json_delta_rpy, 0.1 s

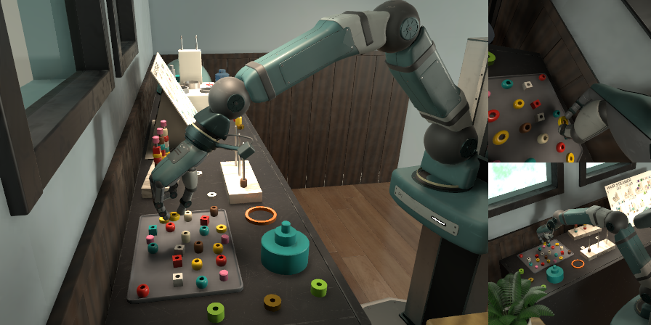R 730 37 82, 4 -14 -99, 97 23 1, 5, tips 15 33 124, 15 61 125, 7 44 66. Base. Camera 802 690 454, -28 -88 -39, -95 31 0

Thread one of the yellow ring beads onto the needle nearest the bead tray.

{"arm": {"position": {"x": -15.5, "y": -13.4, "z": 12.2}, "rotation": {"roll": 0.1, "pitch": 0.0, "yaw": -1.0}, "grip": 0.00, "middle": {"middle_x": 0.0, "middle_y": 0.1, "middle_z": -1.4}}}
